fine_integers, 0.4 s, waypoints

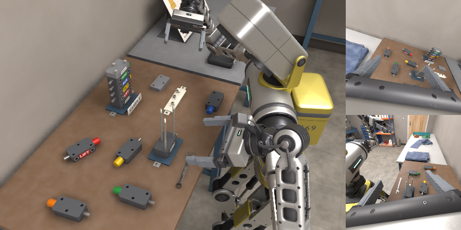R 327 -177 1233, 7 93 -36, 98 0 19, 110. L 261 289 1264, 84 -32 -43, -31 -95 9, 110. Base. Camera 287 821 1856, 5 -72 -69, -100 -8 0
32680,-17747,123350,-14202,-16115,-11722,11000,26120,28916,126373,24471,-3140,15149,11000,0,0,0

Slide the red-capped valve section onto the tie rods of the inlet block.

43118,-11130,115923,-17105,-14620,-12087,7900,26131,28913,126363,24475,-3139,15142,11000,23,2,-2
